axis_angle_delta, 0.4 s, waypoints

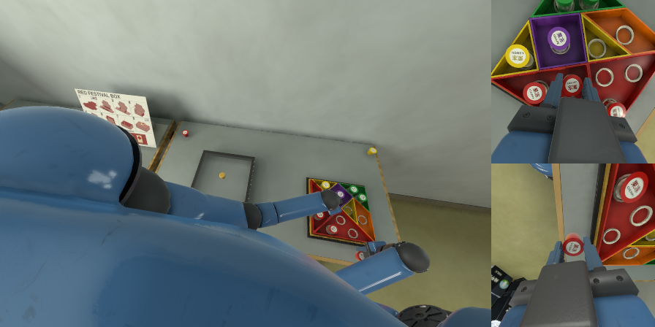R 287 -410 81, 0 -1 -100, 90 43 0, 39. L 460 -265 53, 33 -38 -86, -76 -65 0, 40. Base. Camera 90 27 850, 45 20 -87, 41 -91 0

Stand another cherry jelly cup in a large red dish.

right position: 0.1 0.0 0.0; rotation: 0.77 -0.32 0.55 0.1; gripper: 3.7
left position: 0.0 0.0 0.0; gripper: 5.2
base: 0.0 0.0 0.0
